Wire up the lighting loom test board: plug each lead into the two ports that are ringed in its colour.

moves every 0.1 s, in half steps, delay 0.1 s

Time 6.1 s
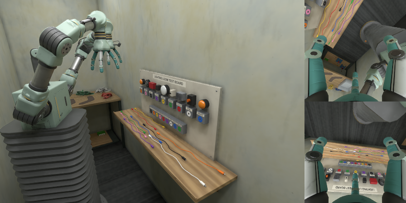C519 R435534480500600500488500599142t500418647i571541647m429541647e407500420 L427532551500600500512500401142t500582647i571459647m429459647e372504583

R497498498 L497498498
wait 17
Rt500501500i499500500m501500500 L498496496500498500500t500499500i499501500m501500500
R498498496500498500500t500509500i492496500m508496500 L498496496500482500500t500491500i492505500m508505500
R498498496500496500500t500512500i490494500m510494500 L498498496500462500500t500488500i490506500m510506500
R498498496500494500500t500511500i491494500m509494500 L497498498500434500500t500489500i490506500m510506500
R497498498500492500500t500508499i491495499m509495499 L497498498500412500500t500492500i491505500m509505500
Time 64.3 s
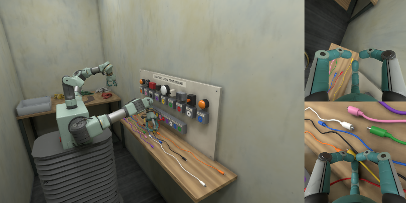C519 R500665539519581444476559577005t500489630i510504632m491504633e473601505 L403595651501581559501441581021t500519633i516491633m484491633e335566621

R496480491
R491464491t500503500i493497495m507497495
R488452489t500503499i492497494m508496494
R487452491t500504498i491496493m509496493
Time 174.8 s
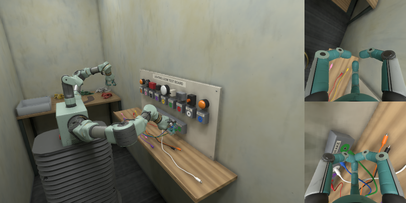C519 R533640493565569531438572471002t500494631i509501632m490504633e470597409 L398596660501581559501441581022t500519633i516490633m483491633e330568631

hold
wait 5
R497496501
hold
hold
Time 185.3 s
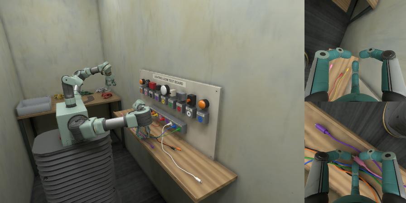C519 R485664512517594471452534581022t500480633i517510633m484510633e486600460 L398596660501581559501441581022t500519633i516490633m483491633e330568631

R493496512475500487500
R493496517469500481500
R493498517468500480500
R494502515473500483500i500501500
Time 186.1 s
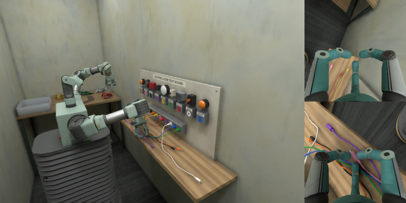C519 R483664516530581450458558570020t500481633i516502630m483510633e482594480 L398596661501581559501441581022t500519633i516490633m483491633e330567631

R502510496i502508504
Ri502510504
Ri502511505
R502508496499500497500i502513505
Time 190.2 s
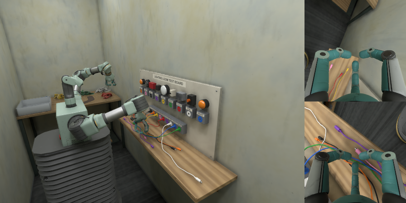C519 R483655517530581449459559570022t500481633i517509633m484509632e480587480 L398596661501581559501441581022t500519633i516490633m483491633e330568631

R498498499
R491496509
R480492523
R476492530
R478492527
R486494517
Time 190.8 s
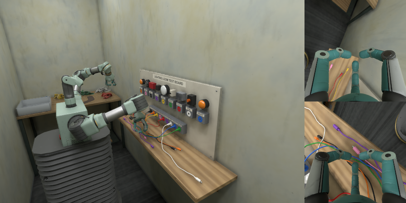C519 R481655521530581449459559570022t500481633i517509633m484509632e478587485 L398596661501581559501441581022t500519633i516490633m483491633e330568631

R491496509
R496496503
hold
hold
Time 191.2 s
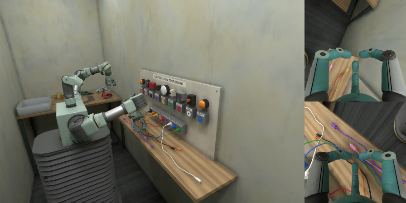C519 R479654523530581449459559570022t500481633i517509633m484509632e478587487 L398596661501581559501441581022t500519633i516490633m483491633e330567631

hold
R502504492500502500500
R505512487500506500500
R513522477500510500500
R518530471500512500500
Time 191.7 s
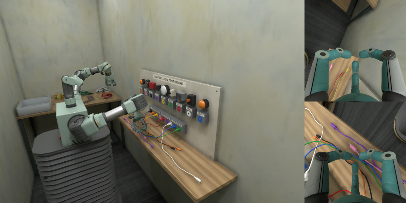C519 R480656521529581448461559571022t500481633i517509633m484509632e479588486 L398596661501581559501441581022t500519633i516490633m483491633e330568631

R519532469500510500500
R513532475
R507528483500504500500
R504524489
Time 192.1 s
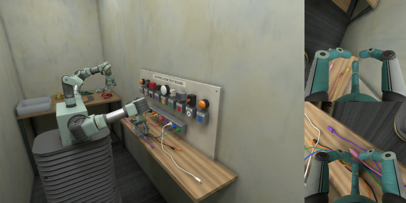C519 R483662517526581447464559572022t500481633i517509633m484509632e481593482 L398596661501581559501441581022t500519633i516490633m483491633e330568631

R501518494
R501514494
R498510495i502503502
Ri503504503
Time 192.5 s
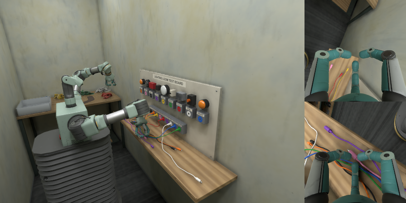C519 R483664517525581447465559573018t500481633i514506630m484508632e482595482 L398596661501581558501442581022t500519633i516490633m483491633e330568631

Ri504505503
Ri505506504m499502502
hold
Rt500505500i500502503m503500501
Ri498500502m503499501
R498506492t500505500i497500502m504499501
R499506493t500505500i496499501m504499501
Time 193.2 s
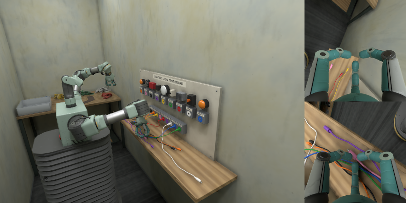C519 R483664517525581447465558573013t500485633i512506632m486507632e482595482 L398596661501581559501441581022t500519633i516490633m483491633e330568631

Rt500504500i496499501m504499501
Rt500499500i496498501m504499501
Rt500499500i500501500m502500500
Rt500503498i496498497m505498497
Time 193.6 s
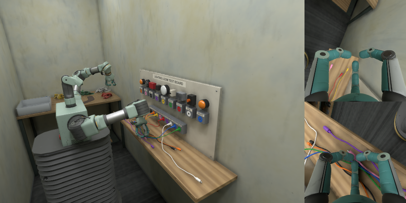C519 R483664517525581447465559573008t500487633i509505633m489505633e482595482 L397596661501581559501441581022t500519633i516490633m483491633e330567631

Rt500505498i495498496
hold
Rm505498497
R501506494t500503499i494497496m506498496
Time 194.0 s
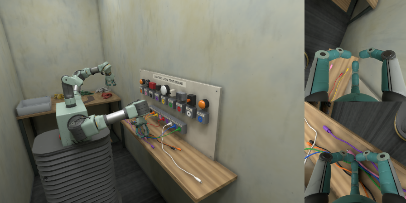C519 R483665517525581447465559573005t500490631i509505633m489505632e482595482 L398596661501581559501441581022t500519633i516490633m483491633e330567631

Rt500503499i493497495
Ri492496494m507497495
R501508494
Rt500504498i491495493m509496494
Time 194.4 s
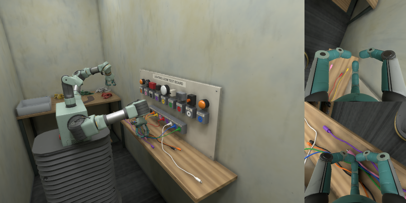C519 R483665517525581447465559573005t500490630i509505633m489505632e482595482 L398596661501581559501441581022t500519633i516490633m483491633e330567631

hold
R501504494t500506498i490495492m510496493
R501496494
R499480493i489496492m510497493
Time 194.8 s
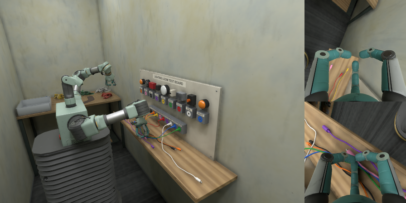C519 R483665516525581447465559573002t500493628i509503632m490504632e482595482 L398596661501581558501442581022t500519633i516490633m483491633e330567631

R498462495
R499450497t500503499i489495492m510496493
R498450499
R498464499
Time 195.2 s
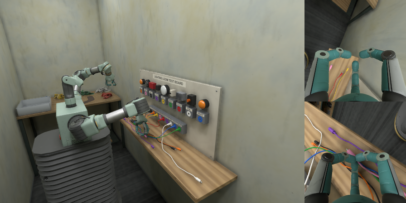C519 R483658516525581447465559573001t500494629i508504632m490504632e481590481 L398596661501581559501441581022t500519633i516490633m483491633e330568631

Rt500504499
hold
Ri488494492
Rm511495492
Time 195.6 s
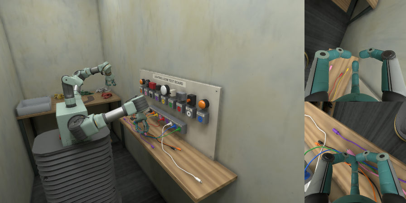C519 R483656516526581447465559573001t500494629i508504633m490504632e480588481 L398596661501581559501441581022t500519633i516490633m483491633e330568631

Rt500504498i488494491
R499494497501496498500
R498488499501492498500
R498478499500484500500
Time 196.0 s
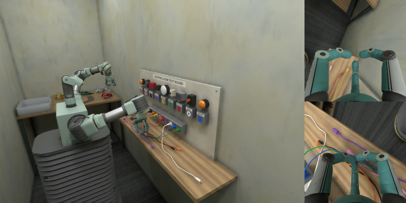C519 R483656516526581447464559572001t500494630i508504633m490504632e480588481 L398596661501581559501441581022t500519633i516490633m483491633e330568631

R498468499500476500500
R499458502498468499500
R499452502498462499500
R499448502496458498500
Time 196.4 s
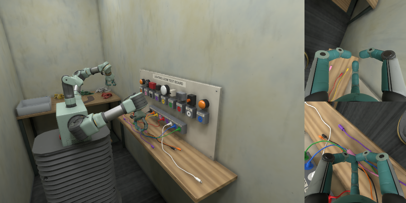C519 R483649517536580452452560564001t500494630i508504633m490504633e478581480 L398596661501581559501441581022t500519633i516490633m483491633e330568631

R499446502499456497500
R499446502499456497500
R501446503499458497500
R502450505496458498500
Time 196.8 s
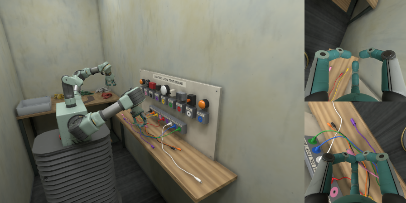C519 R484640518549579463437561548001t500494630i508504633m490504633e475573475 L398596661501581559501441581022t500519633i516490633m483491633e330568631

R503454511497458496500
R506464519499456497500
R509474525499456497500
R511486534499456497500
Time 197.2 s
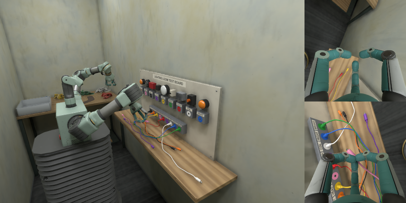C519 R485633522558578477428563529001t500494630i508504633m490504633e472568472 L398596661501581559501441581022t500519633i516490633m483491633e330568631

R513492539499458497500
R514496544501458498500
R516498545501456498500
R517502544502456496500
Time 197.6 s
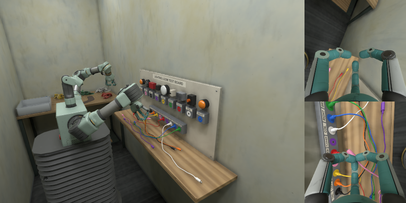C519 R488632530563577492424564509001t500494630i508504633m490504633e473569471 L398596661501581559501441581022t500519633i516490633m483491633e330568631

R516506541500456496500
R515510540500456496500
R516516538499456497500
R517520535501456498500
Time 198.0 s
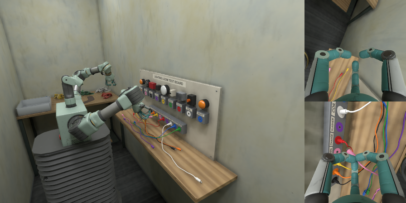C519 R491634539565576510425566488001t500494630i508504633m490504633e476572469 L398596661501581559501441581022t500519633i516490633m483491633e330568631

R523522529501458498500
R529520525502462496500
R535518524502466496500
R537514520503472499500
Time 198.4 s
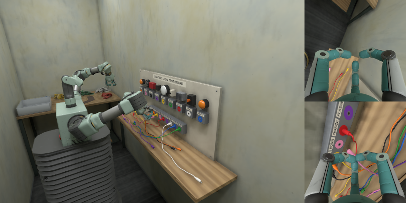C519 R496639545562575525431567471001t500494630i508504633m490504633e479579464 L398596661501581559501441581022t500519633i516490633m483491633e330568631

R534510517503480499500
R524504511
R513502505501494498500
R506500501
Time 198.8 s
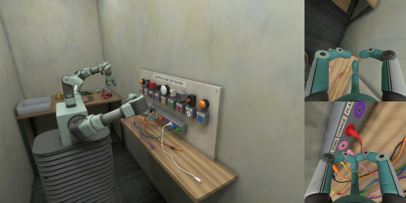C519 R501640548559574532435567465001t500494630i508504633m490504633e481583461 L398596661501581559501441581022t500519633i516490633m483491633e330568631

R504500500
hold
hold
hold
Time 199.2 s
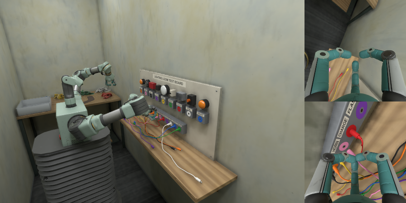C519 R502640548559574532435567465001t500494630i508504633m490504633e481584461 L398596661501581559501441581022t500519633i516490633m483491633e330568631

R510496503
R520496509501500498500
R520500513
R512506511
R504510509
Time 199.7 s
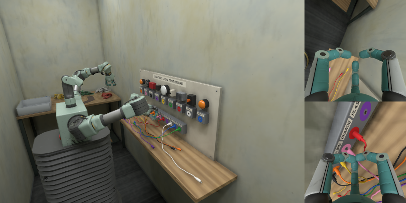C519 R505641550560574532435568465001t500494630i508504633m490504633e482585463 L398596661501581559501441581022t500519633i516490633m483491633e330568631

R502510508
R503504506
R505500503
R509494500
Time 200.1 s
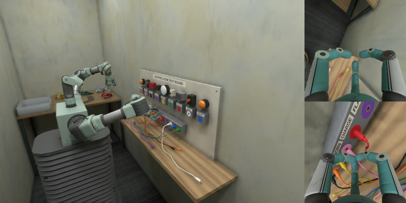C519 R505642552560574532435568465001t500494630i508504633m490504633e482586464 L398596661501581559501441581022t500519633i516490633m483491633e330568631

R510492499
R510492499
hold
R504496500
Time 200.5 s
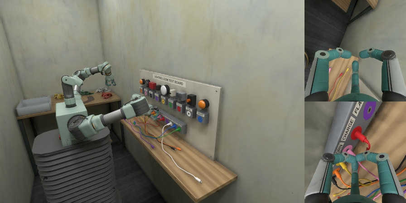C519 R506642552559574532435568465001t500494629i508504633m491505633e482586464 L398596660501581559501441581022t500519633i516490633m483491633e330568631

hold
hold
hold
hold
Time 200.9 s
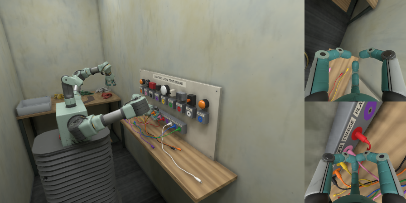C519 R506642552560574532435568465001t500494629i508504633m491505633e482586464 L398596661501581559501441581022t500519633i516490633m483491633e330568631

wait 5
R508496502
R515496506
R520494509
R526494512
R522496510
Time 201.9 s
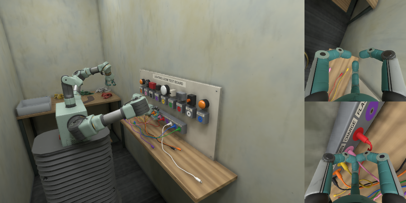C519 R507641553559574532435567465001t500495629i508505633m491505632e482586465 L397596660501581559501441581022t500519633i516490633m483491633e330568631

R518496508
R507498499
R497502494
R495502493
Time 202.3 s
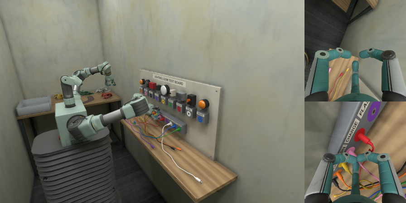C519 R508641553559574532435567465001t500496629i508506633m490506632e482587465 L397596660501581559501441581022t500519633i516490633m483491633e330568631

hold
hold
hold
hold
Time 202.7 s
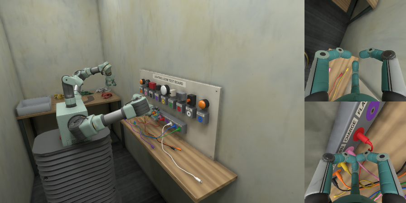C519 R507642553560573532435568465001t500494629i508505633m491505633e482587465 L398596661501581559501441581022t500519633i516490633m483491633e330568631

Rt500502499i489494492m510495493
Rt500496501i497498496m503499496
Rt500489503i505503499m496503499
Rt500487503i508505500m493505500
Rt500488504i509506501m492506501
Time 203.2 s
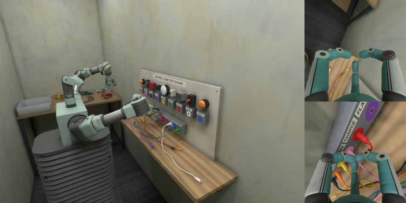C519 R507642552560573532435568465006t500489630i510505631m489505631e482587465 L398596661501581559501441581022t500519633i516490633m483491633e330568631

Rt500494501i506504501m493506501
Rt500497501i502502500m495505501
hold
R499496497
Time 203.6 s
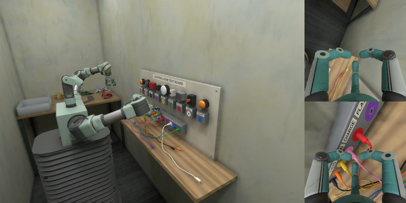C519 R507642552560573532435568465023t500482632i517510633m482511632e482587465 L398596661501581559501441581022t500519633i516490633m483491633e330568631

R497496496t500497501
R492492493
R486488492t500497501m500500501
R476480485t500498501
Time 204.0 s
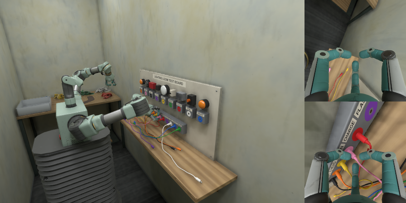C519 R506641552560573532435568465025t500479633i517510632m481511633e482586464 L398596661501581559501441581022t500519633i516490633m483491633e330568631

R468472480t500501500m501499500
R464464471500506500500m501499500
R464462462499512502500m502499499
R471466452499520502500t500501500
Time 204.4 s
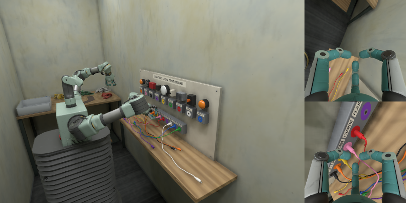C519 R500636548561573531434568467024t500480633i517510632m482511633e480581462 L398596661501581559501441581022t500519633i516490633m483491633e330568631

R478474445499528502500m501499500
R485484439501534503500
R488490434500540504500
R490494431500542504500
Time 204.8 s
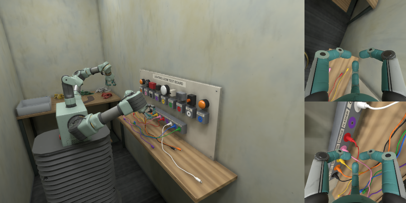C519 R497633537564574519428567480022t500481633i517510632m483510633e478576459 L398596661501581559501441581022t500519633i516490633m483491633e330568631

R491496429498544504500
R491498429498546504500
R491498429498546504500
R494498428500546504500
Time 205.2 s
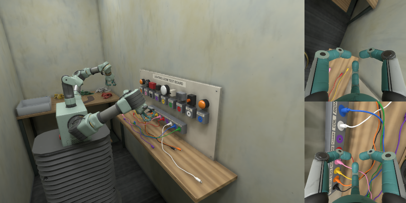C519 R496633524565576500424565500022t500481633i517510632m483510633e476572458 L398596661501581559501441581022t500519633i516490633m483491633e330568631

R494496428500544504500
R494498428500546504500
R492498427500546504500
R494500428501546503500
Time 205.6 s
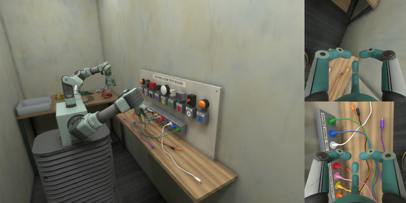C519 R495633511560578483425563521022t500481633i517510632m483510633e475571455 L398596661501581559501441581022t500519633i516490633m483491633e330568631

R495502431501544503500
R493512437501544503500
R495522447503544504500
R497536460503544504500
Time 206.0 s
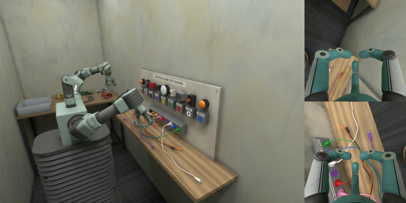C519 R494634500552579468433561542022t500481633i517510632m483510633e475571451 L398596660501581559501441581022t500519633i516490633m483491633e330568631

R498550470503544504500
R499558477501540503500
R497562480502536501500
R499560481502530501500
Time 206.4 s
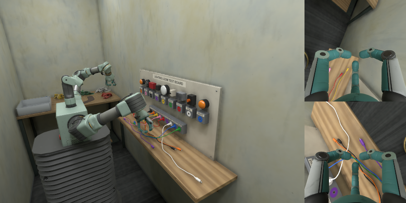C519 R493644495541580457445560558022t500481633i516510632m483510633e479578453 L398596661501581559501441581022t500519633i516490633m483491633e330568631

R498554483502522501500
R499542486502514501500
R499526490502508501500
R499514493
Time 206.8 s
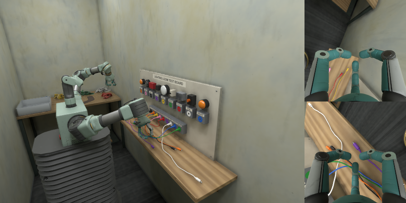C519 R493653493536581453451559564022t500481633i516510632m483510633e481585453 L398596661501581559501441581022t500519633i516490633m483491633e330568631

R498506495500502500500
hold
hold
hold
